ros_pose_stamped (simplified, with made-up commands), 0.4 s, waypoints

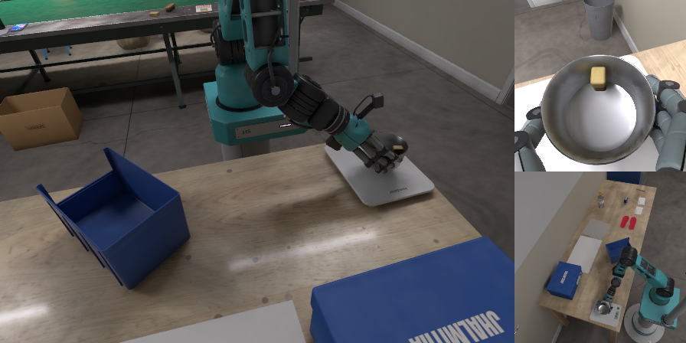R 404 241 936, 20 79 -58, 97 -24 0, 79, tips 0 -49 121, 19 44 123, 0 45 123, -19 42 123. Camera 869 -121 1360, -74 13 -66, 22 97 -5
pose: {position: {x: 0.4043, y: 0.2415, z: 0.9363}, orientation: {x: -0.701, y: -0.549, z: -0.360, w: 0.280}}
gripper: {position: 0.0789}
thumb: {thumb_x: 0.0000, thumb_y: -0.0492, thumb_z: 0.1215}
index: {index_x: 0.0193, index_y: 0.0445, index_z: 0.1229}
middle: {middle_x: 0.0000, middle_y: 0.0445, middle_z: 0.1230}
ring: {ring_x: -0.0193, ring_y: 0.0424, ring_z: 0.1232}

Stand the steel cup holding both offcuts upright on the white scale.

pose: {position: {x: 0.4067, y: 0.2429, z: 0.9283}, orientation: {x: -0.707, y: -0.545, z: -0.357, w: 0.276}}
gripper: {position: 0.0644}
thumb: {thumb_x: 0.0000, thumb_y: -0.0309, thumb_z: 0.1223}
index: {index_x: 0.0193, index_y: 0.0330, index_z: 0.1227}
middle: {middle_x: 0.0000, middle_y: 0.0330, middle_z: 0.1229}
ring: {ring_x: -0.0193, ring_y: 0.0330, ring_z: 0.1231}
